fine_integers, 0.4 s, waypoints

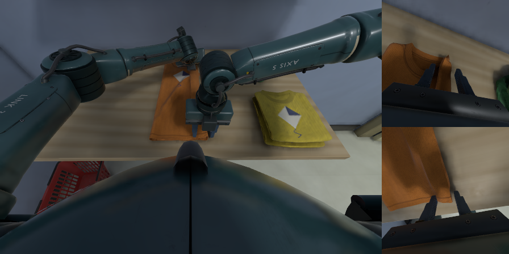R 343 -38 806, 1 5 -100, 1 -100 -5, 42. L 712 -10 805, 73 -12 -67, -1 -99 16, 48. Base. Head 0 55. Camera 101 0 1183, 57 0 -82, 0 -100 0
34346,-3812,80583,-30929,-123,-101,4179,71197,-1033,80550,27378,835,11939,4834,0,0,0,-15,9607

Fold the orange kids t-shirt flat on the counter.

36264,-9130,81424,-31387,-131,-100,4179,68169,-7471,81404,26319,1412,11465,4833,0,7,0,-12,9604
